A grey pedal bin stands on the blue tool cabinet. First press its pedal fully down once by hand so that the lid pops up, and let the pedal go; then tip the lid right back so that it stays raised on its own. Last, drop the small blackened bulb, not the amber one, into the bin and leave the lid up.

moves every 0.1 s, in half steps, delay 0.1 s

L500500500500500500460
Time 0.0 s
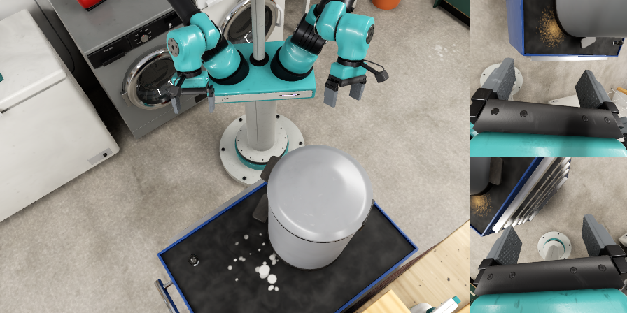C562 R453731414501587450400505506094 L562731415490585449419463455094

L487506490499502496460
L465518475497508490460
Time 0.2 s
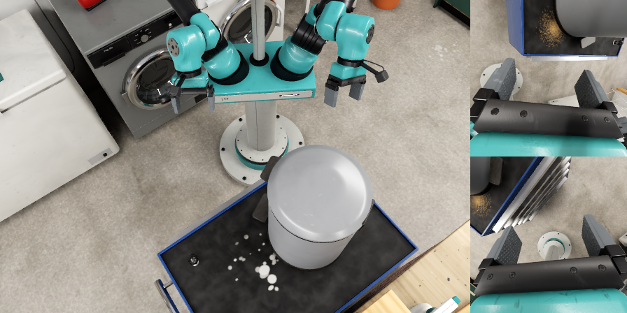C562 R453731414501587450400505506094 L561731414490585449418464456083

L445528460494512485460
L430536450492516481460
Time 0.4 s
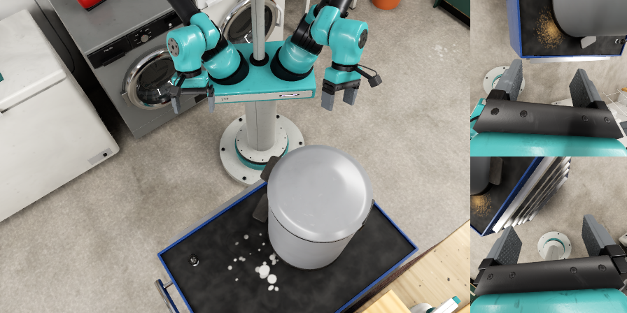C562 R453731414501587450400504506094 L556733411492585448415467459069

L425540446492516481460
L425540444490516481460
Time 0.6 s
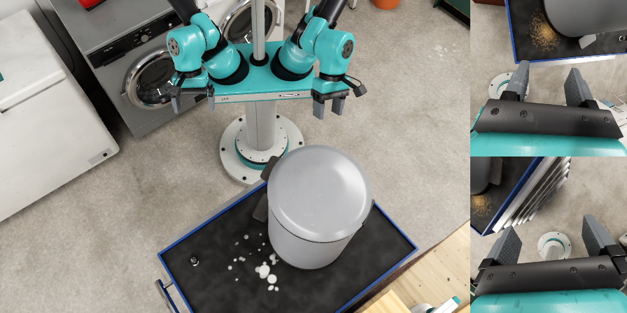C562 R453731414501587450400504506094 L548737406495584446410473465051

L425538444491516479460
L423540443491516479462
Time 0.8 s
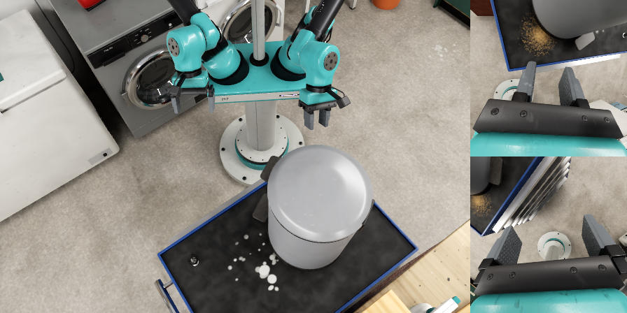C562 R453731414501587450400504506094 L538743398500582443406481473029

L425542442490516481500
L429544442490516481500
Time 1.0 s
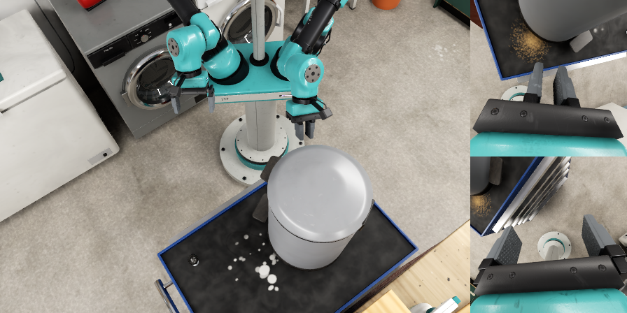C562 R453731414501587450400504506094 L531746393502581441404486478015

L429546442490516481500
L429544442490514481500
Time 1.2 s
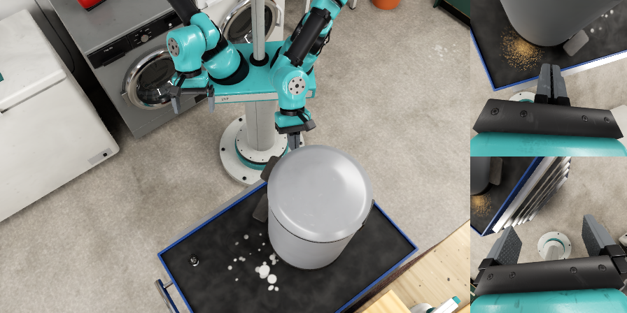C562 R453731414501587450400504506094 L523752387504579438402493484000

L432548438489514480500
L436550437488512482500
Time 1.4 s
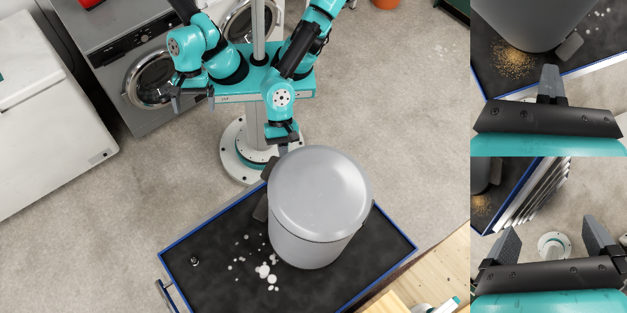C562 R453731414501587450400504506094 L515757380507576435401500489000

L442556434488510484500
L449560431488510486500
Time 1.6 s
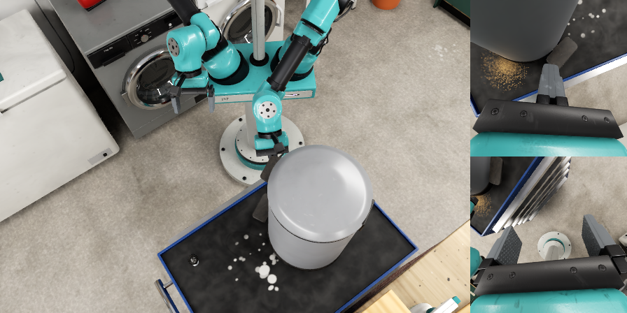C562 R453731414501587450400504506094 L509762373509573432400506494000

L465562431489506490500
L477566432491502495500
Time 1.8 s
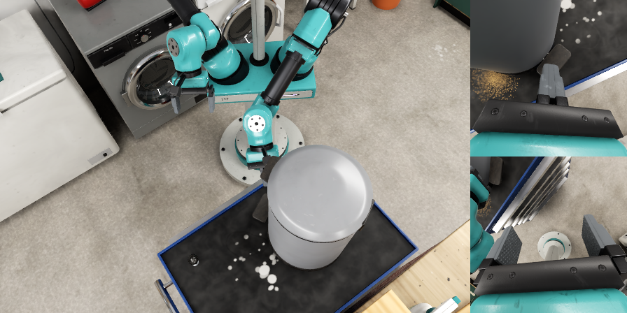C562 R453731414501587450400504506094 L503769366510569428401511497000

L490564442492500497500
L499552460
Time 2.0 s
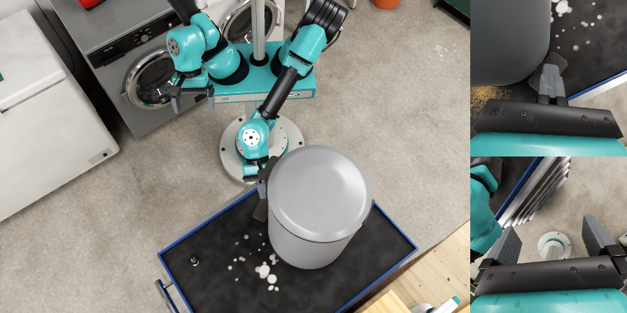C562 R453731414501587450400504506094 L501777359511567426401513497000

L505532478
L503512492
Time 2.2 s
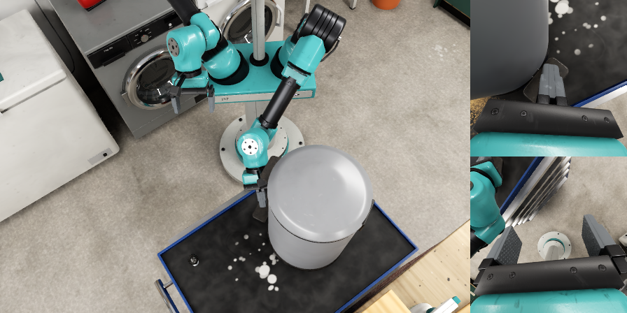C562 R453731414501587450400505506094 L501782355511566426401513496000

hold
hold
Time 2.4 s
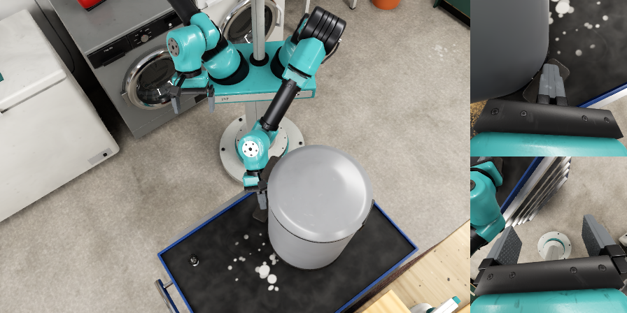C562 R453731414501587450400505506094 L501783355511566426401513496000

L500502500
L502512500
L502522500
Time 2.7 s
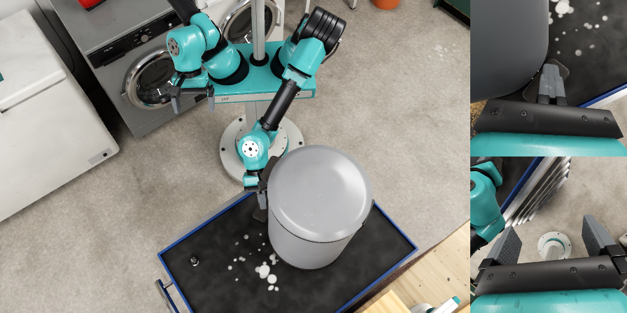C562 R453731414501587450400505506094 L501783355511566426401513496000

L502526500
L500526500
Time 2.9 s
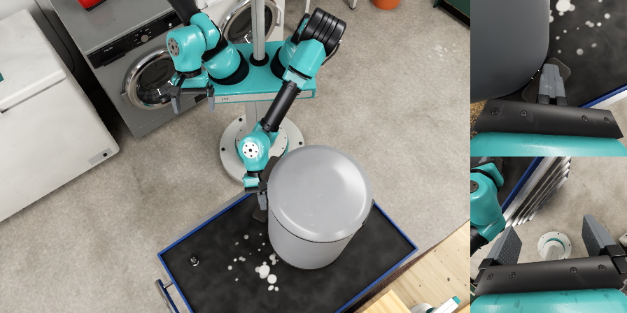C562 R453731414501587450400505506094 L502786355511566426401513496000

L502526500
L502528500
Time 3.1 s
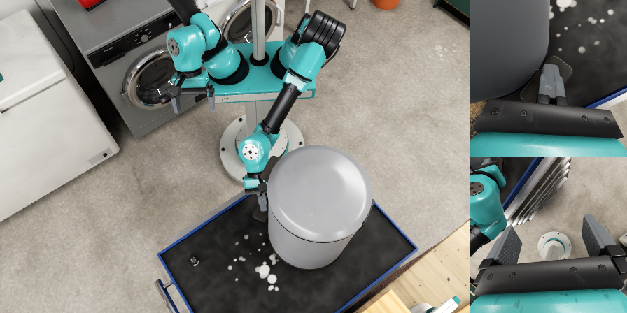C562 R453731414501587450400505506094 L502788355511566426401513496000

L502538500
L500544500
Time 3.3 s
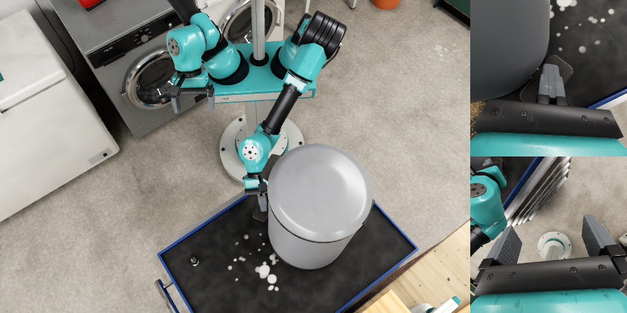C562 R453731414501587450400505506094 L502789355511565425401513496000

L500546498
L500544498
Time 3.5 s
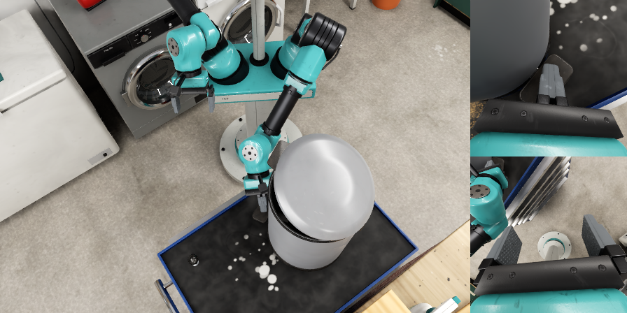C562 R453731414501587450400505506094 L502791355511565425401513496000

L502536498
hold
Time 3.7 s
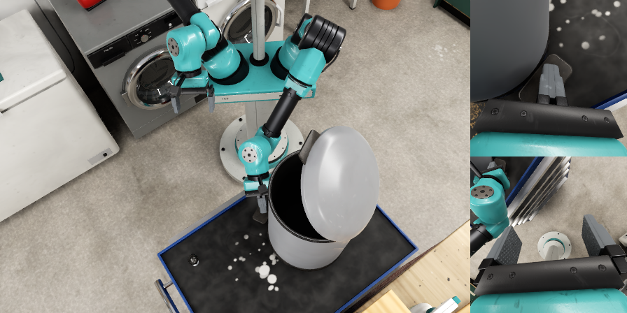C562 R453731414501587450400505506094 L501794355511565425401513496000

hold
hold
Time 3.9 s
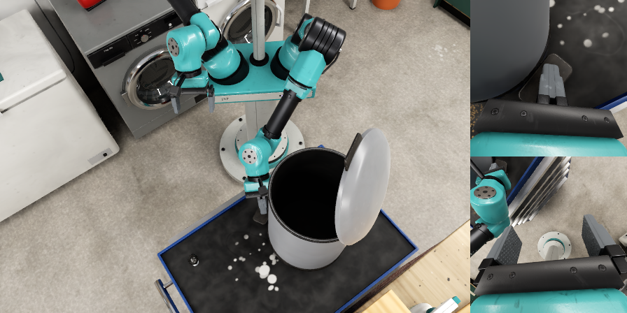C562 R453731414501587450400505506094 L502795355511565425401513496000

hold
L500490500496496497500
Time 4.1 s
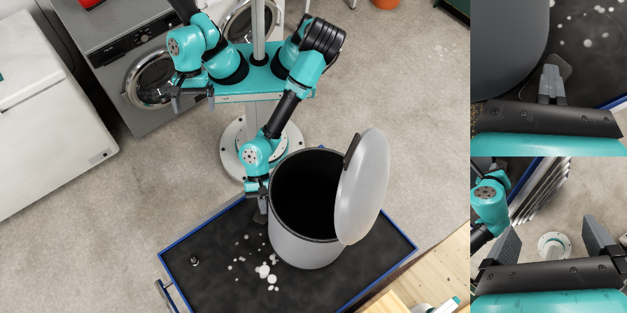C562 R453731414501587450400505506094 L502795355511565425401512496000

L498466500492494497500
L496442501488492496500
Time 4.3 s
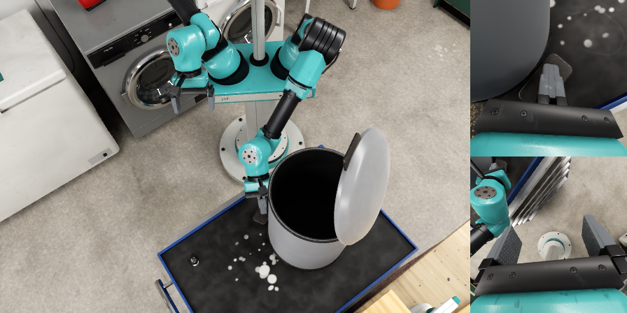C562 R453731414501587450400505506094 L501793355513564424401513494000

L497432504488490496500
L495420505484488496500
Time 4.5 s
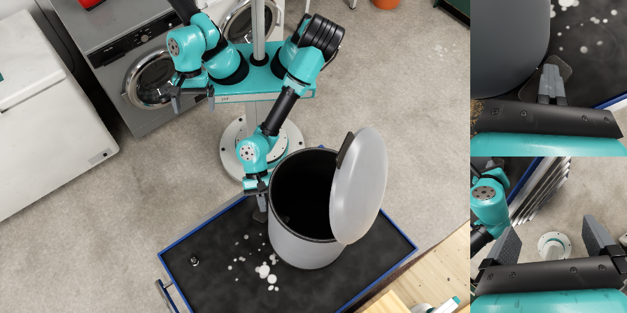C562 R453731414501587450400505506094 L501788355515561422401514492000

L491410507482488496500
L491400509480486495500
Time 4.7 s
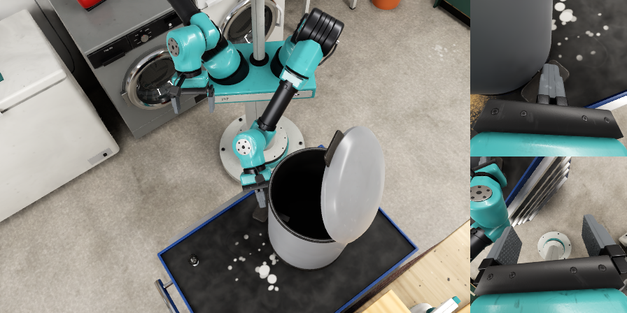C562 R453731414501587450400505506094 L501780356520557420402515486000

L493398509478484497500
L497398510476484497500
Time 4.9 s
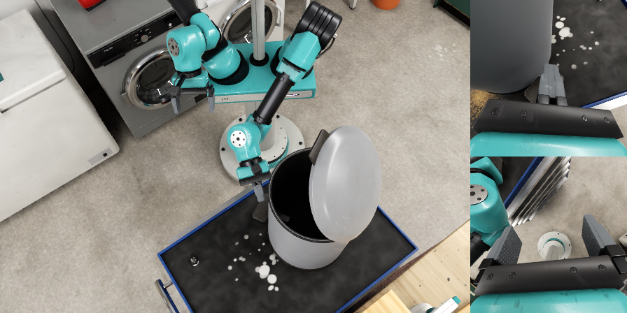C562 R453731414501587450400505506094 L500769357525550417403515480000

L499398508476484497500
L503398506478482499500
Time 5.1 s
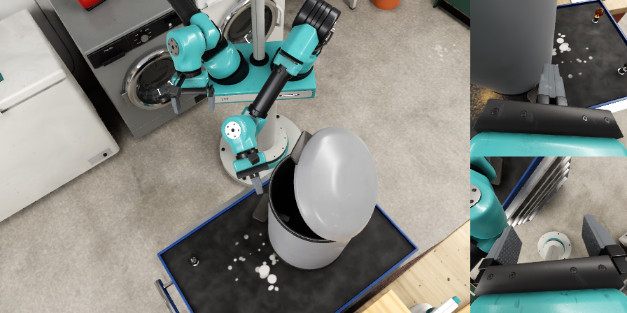C562 R453731414501587450400505506094 L499755358531541414405514472000

L510396501478482501500
L517400496478484501500
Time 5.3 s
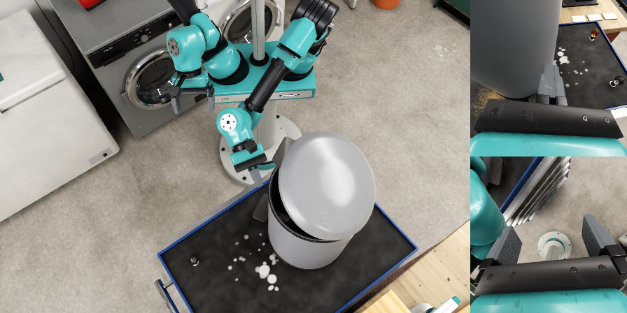C562 R453731414501587450400505506094 L499746358536535414407512466000

L526408489480484501500
L528426488484488502500
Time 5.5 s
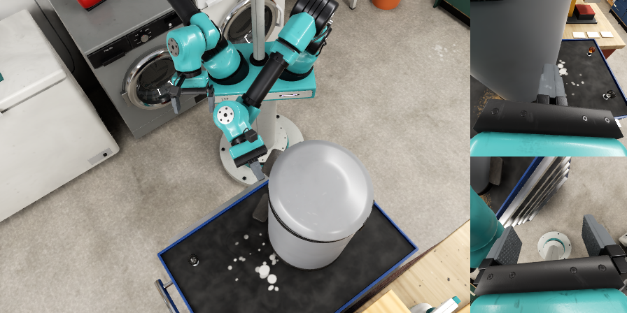C562 R453731414501587450400505506094 L501735358541528413409508459000

L522448489488492502500
L513472494
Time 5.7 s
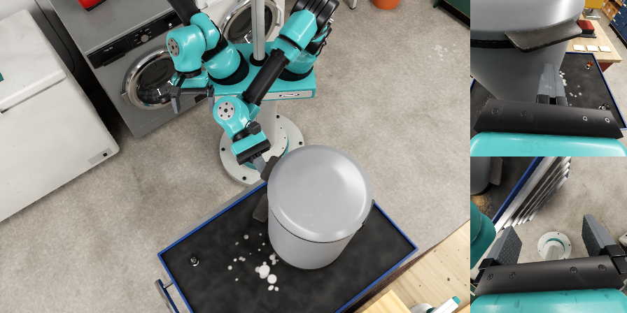C562 R453731414501587450400505506094 L504727357545523414411504455000

hold
hold
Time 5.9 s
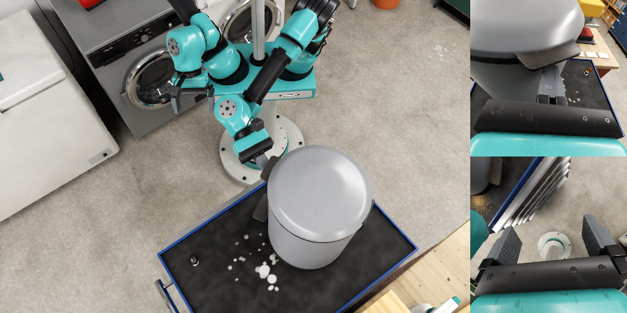C562 R453731414501587450400505506094 L506723356546521414412503453000

hold
hold
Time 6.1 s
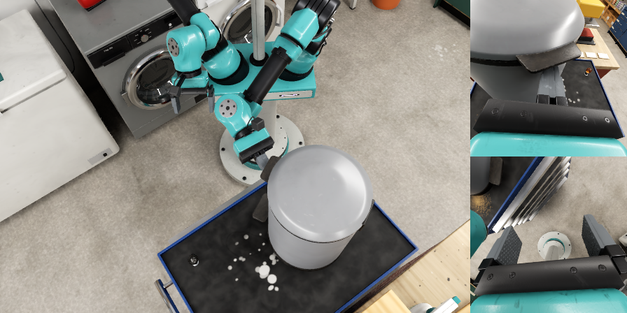C562 R453731414501587450400505506094 L506723356546521414412503453000

L501476496500504500500
L501450494500506500500
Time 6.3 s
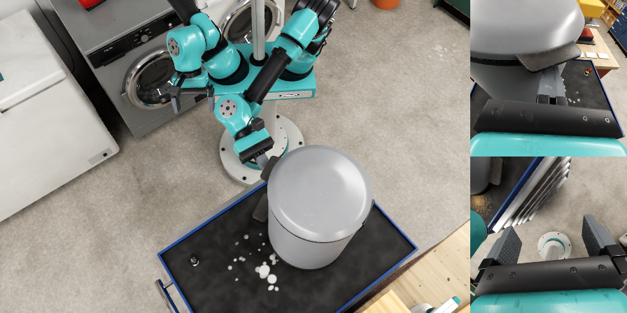C562 R453731414501587450400505506094 L506723356546521414412503453000

L503426494498506498500
L505412493496508497500
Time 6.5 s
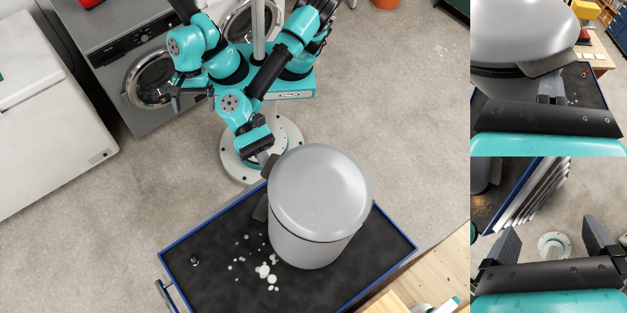C562 R453731414501587450400505506094 L506713355544520412410503456000

L513404490494508499500
L520402487494506499500
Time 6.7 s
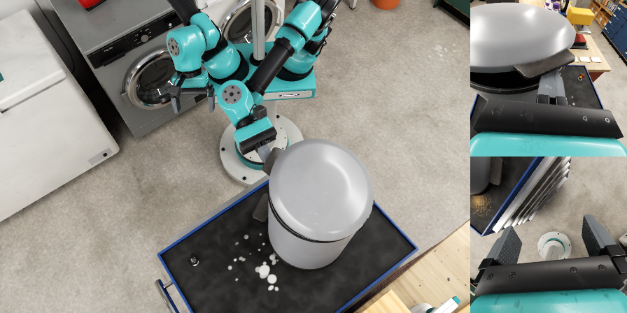C562 R453731414501587450400505506094 L507706354542519411409503458000

L529402482494506499500
L535406478494506499500
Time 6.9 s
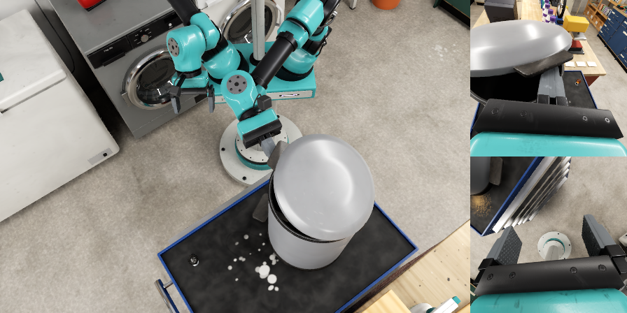C562 R453731414501587450400505506094 L509695352540517410408502460000

L544412476494506499500
L550418474494506499500
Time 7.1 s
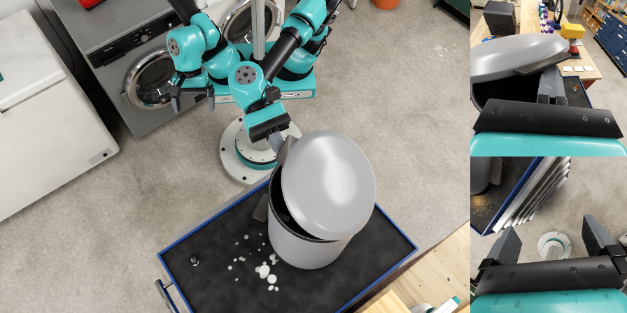C562 R453731414501587450400505506094 L514685350538515409407502462000

L563426470494504499500
L573438467496502499500
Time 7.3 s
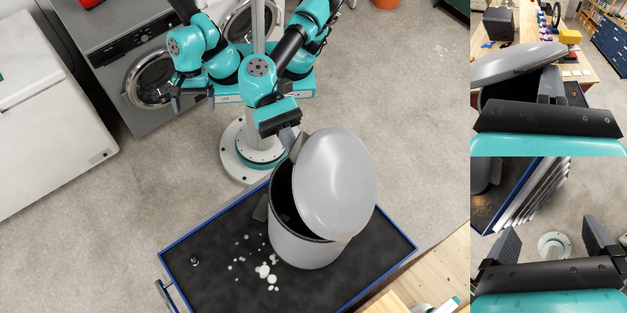C562 R453731414501587450400505506094 L519676347536514408407501464000

L581454465498502500500
L588468461498502502500
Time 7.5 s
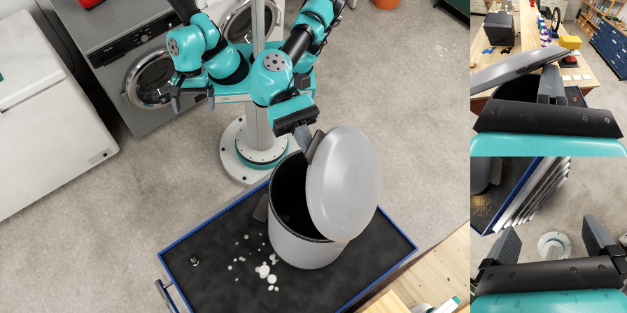C562 R453731414501587450400505506094 L529668342534512407406501466000

L594486458499502504500
L594498460501502504500
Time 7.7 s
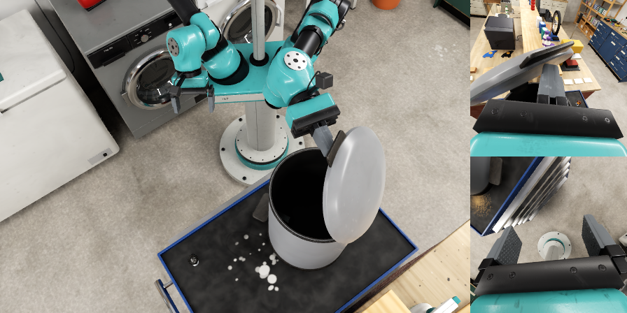C562 R453731414501587450400505506094 L540666338533512407406500466000

L589504470504500503500
L580514474506500503500
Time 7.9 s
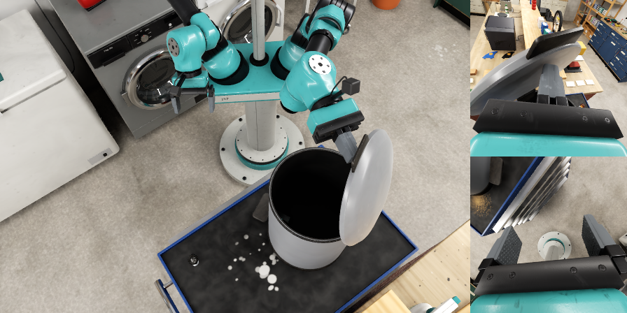C562 R453731414501587450400505506094 L547666335533513406406499467000

L573518482506502503500
L564518486506502503500
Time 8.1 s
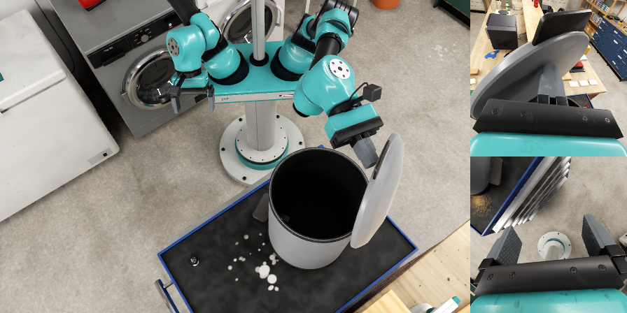C562 R453731414501587450400505506094 L558669332532516407405499467000

L550516491506500501500
L537516493504500501500
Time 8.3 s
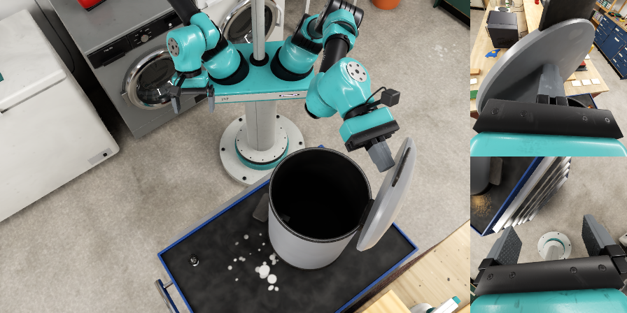C562 R453731414501587450400505506094 L562670331532518407405499468000

L521508497
hold
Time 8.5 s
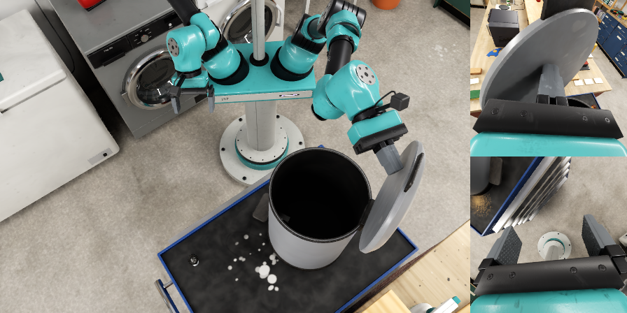C562 R453731414501587450400505506094 L566671330532519407405499468000

hold
hold
R497514475498500500465 L494502517506500501500
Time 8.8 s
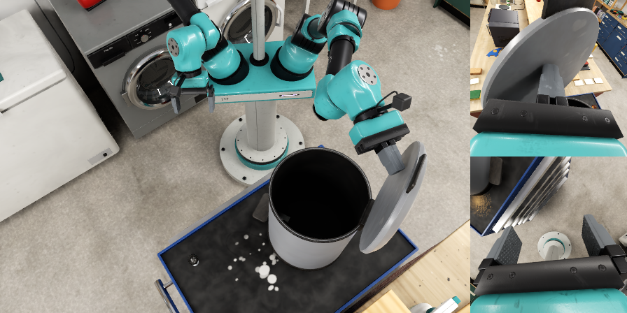C562 R453731414501587450400505506094 L566671330531519407405499468000

R495528447498500502500 L489504537510500503500
R494540427496500501500 L487506555514500504500
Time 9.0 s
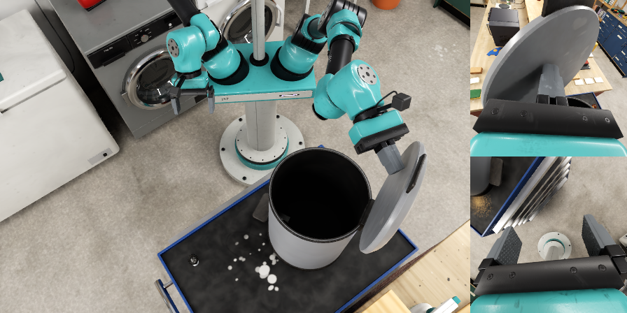C562 R453732412501586449400505506091 L566672331531521407405499468000

R495546417496500501500 L487512567518500504516
R494548412494500503500 L492516572519502507500
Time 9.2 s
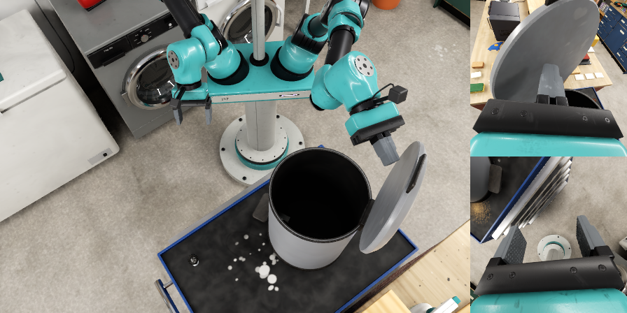C562 R453736404500586449400504506073 L564672337531526408405499468000

R492548410494500503500 L501522571519502507529
R492550408494500501500 L505528571519500507500
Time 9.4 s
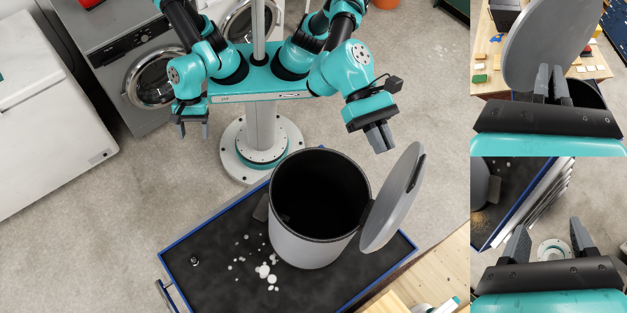C562 R452742395500585447400503506059 L564674345530532410405500468011

R492550410494498501500 L509534568519500507527
R492550410492498503500 L515536567519502507500
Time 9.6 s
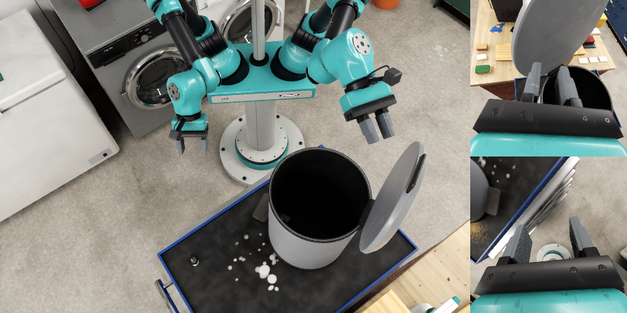C562 R451747385499584446400503506059 L564677353529539413405500468029

R492548410 L520538565520502505525
R494550408494500501500 L524540562519500507500
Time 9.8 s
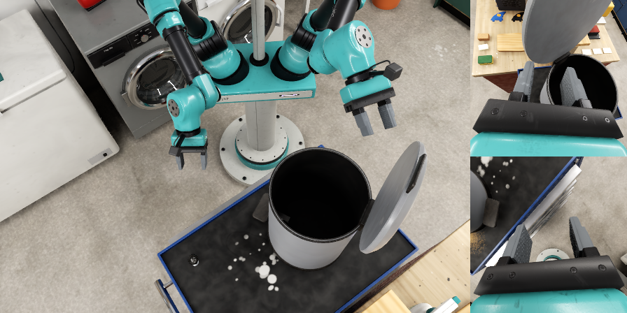C562 R450752375499582443400502505059 L566681360528546416405500469047

R494550410492498501500 L525542558517500506523
R492552410492498501500 L529544558517500506500
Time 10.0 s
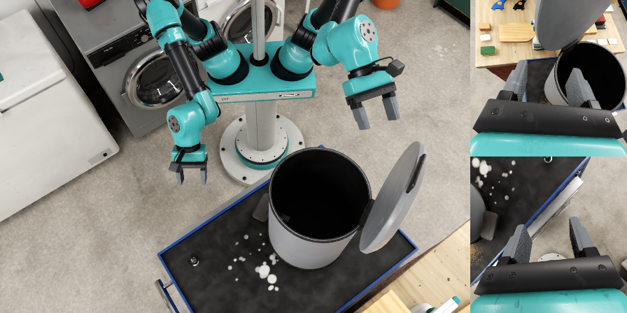C562 R449758365499582442400502505059 L568685367526552419405500469063

R492552412492498501500 L529544556517500506522
R494554410492500501500 L531546555517500506500
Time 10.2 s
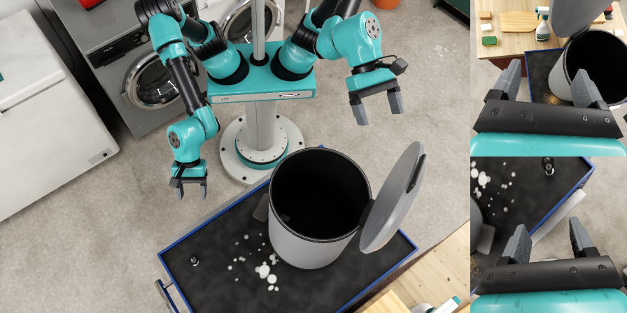C562 R448765353499580439400501503059 L572691375525559423405500469083

R494554412492500503500 L531544553517498506500
R493554414492500503500 L530542548516498504500
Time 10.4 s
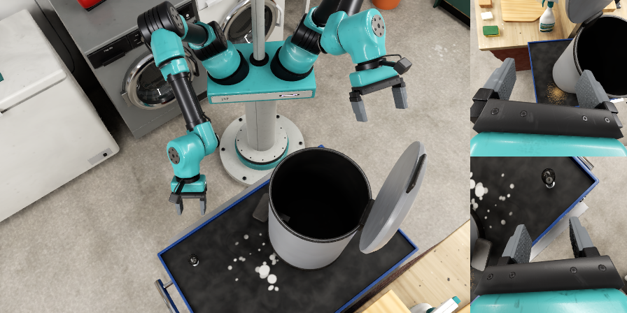C562 R447771343499578437400501503059 L575696381524564427405499469094

R493554420492500501500 L526538544514500504500
R495546433 L522530535512500504500
